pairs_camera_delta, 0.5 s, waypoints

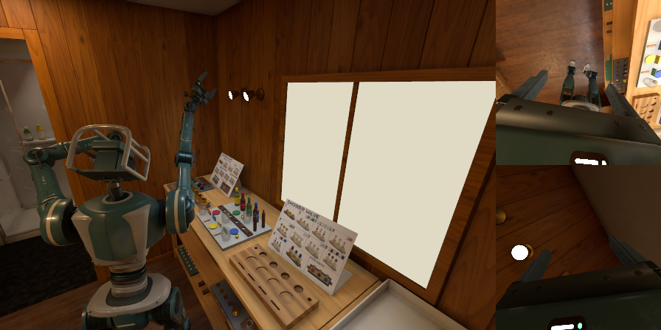R -220 -483 1301, 49 -82 31, -31 -50 -81, 110. L -669 55 1192, 0 94 34, 99 -6 15, 110. Base. Camera 893, 0 -94 -34

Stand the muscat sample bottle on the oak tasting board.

R: position x=+22 y=+79 z=+54 rotation rx=-4.3 ry=-4.9 rz=+22.0 | L: position x=+0 y=+0 z=+0 | base forward=+0 left=+0 turn_left=+0.0
